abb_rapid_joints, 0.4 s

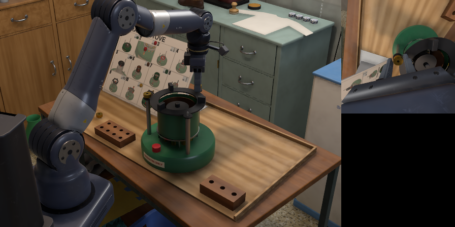R joints 26 42 61 0 77 51, 546 -242 225, 0 0 -100, -98 -21 0, 32. Torso joints 505. Base. Camera -803 -616 946, 81 28 -51, 32 -95 -2
MoveAbsJ [26.5,41.9,60.7,0.0,77.4,51.1], vmax, fine, tool0;
g_MoveTo 31.7;
Set_torso [505.0];
Set_base [0.0,0.0,0.0];

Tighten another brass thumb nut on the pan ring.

MoveAbsJ [26.4,41.8,60.9,-0.1,77.3,-2.0], vmax, fine, tool0;
